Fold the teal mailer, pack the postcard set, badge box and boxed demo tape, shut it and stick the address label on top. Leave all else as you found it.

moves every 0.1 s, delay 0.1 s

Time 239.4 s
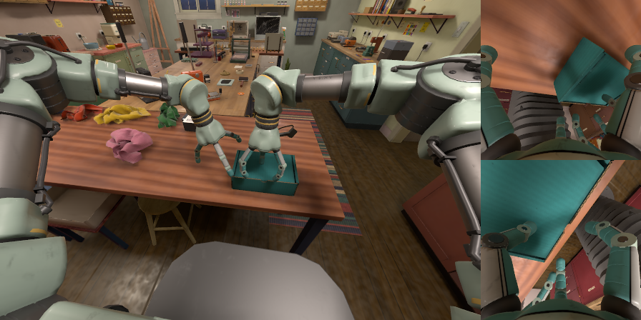C543 R517590338498599485485485402085t500450647i543525647m456525647e577522310 L485595357530595496560484579142t500599635i585451636m415450635e413518320

R502496500501499500500t500504500i497498500m504498500 L498496499t500496504i497502503m503502503
R509484504502496501500t500512500i490494500m510495500 L486485500t500488509i490506508m509506508
R517472508505490503500t500512500i490494500m510495500 L472475503502500500500t500487509i490506508m509506508
R526473509509477507500t500512500i490494500m511494500 L464472509506501501500t500486507i490506508m510506508
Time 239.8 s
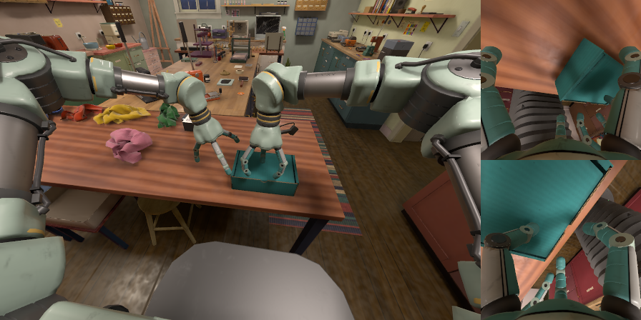C543 R519586340497599488490487401068t500459647i536521647m463521647e579519308 L480591358530595496560484579142t500589643i578455642m421454641e409517317

R530484507514465510500t500503499i497498499m504498499 L462477515511504503500t500489503i490506505m511506505
R534494506517458512500t500512497i485492496m515491496 L465486522517506505500i489506503m512507503e479500487
R534498506517456513500t500504500i496497500m505497500 L468495527522508506500i490506501m510506501e479505489
R534498506517455513500t500503501i498499501 L470500529525509506500t500498500i489506500m511507500
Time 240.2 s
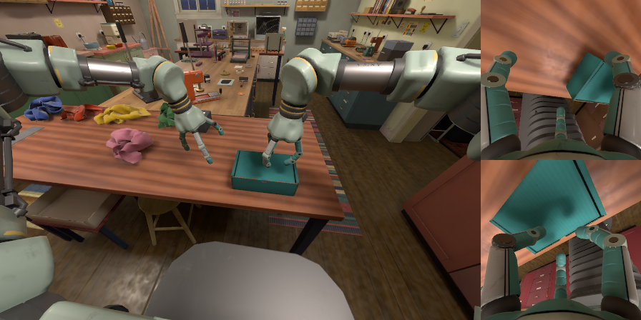C543 R529582343488599501531505405047t500468645i527516645m473515645e591518303 L468585365527596509564475572140t500578646i567461647m433461646e403515312

R532499506517455513500t500507499i491495498m509495498 L469501530526509506500t500497500i490506500m511506500e478511490
R532498506518455514500t500500501i501501501m499501501 L468501530526509506500t500492500i490506500m511506500e476517490
R532499506518455514500i502501501 L468501529526508506500t500489500i489506500m511506500e476520490
R533499507518455513500m494503501 L469502529526509506500t500489500i489506500m511506500e475526490
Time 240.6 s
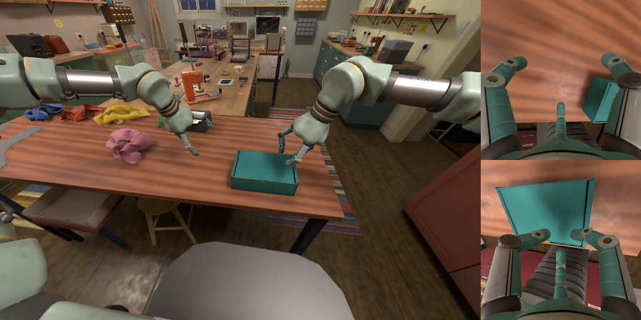C543 R540582346467594510574532441040t500471646i524514646m477514646e610526294 L456586377523590537574459553116t500572646i555469647m446469646e393519308

R531499506517458512500t500498500 L470501529526508506500t500491500i489506500m511506500e477528491
R522499504512471508500 L470501529525509506500t500492500i489506500m511506500e478527490
R510499501506485504500 L469501529525509505500t500491500i490506500m511506500e481525490
L469502530525509505500t500490500i490506500m510506500e483526491
